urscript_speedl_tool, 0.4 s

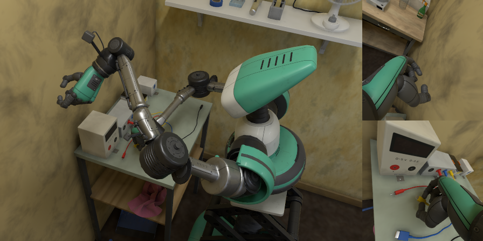R -126 1054 964, -6 100 -2, -50 -1 87, 2, tips 18 34 106, 18 58 108, 7 44 64, -10 41 57, -22 41 52. L -318 607 755, -86 46 24, 5 -39 92, 14, tips 17 -27 107, 17 -67 108, 6 -44 74, -10 -40 66, -22 -39 60. Base. Camera 1901, 4 68 73, 100 -6 0

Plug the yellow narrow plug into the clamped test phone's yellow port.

speedl(in_tool([-0.029, 0.071, -0.049, -0.08, 0.00, 1.08]), a=5) # right
rq_move(255) # right
set_thumb([0.000, 0.000, 0.000]) # right
set_index([0.000, 0.000, 0.000]) # right
set_middle([0.000, 0.000, 0.000]) # right
set_ring([0.000, 0.000, 0.000]) # right
set_little([0.000, 0.000, 0.000]) # right
speedl(in_tool([0.000, 0.000, 0.000, 0.00, 0.00, 0.00]), a=5) # left
rq_move(218) # left
set_thumb([0.000, 0.000, 0.000]) # left
set_index([0.000, 0.000, 0.000]) # left
set_middle([0.000, 0.000, 0.000]) # left
set_ring([0.000, 0.000, 0.000]) # left
set_little([0.000, 0.000, 0.000]) # left
set_base([0.000, 0.000, 0.000])
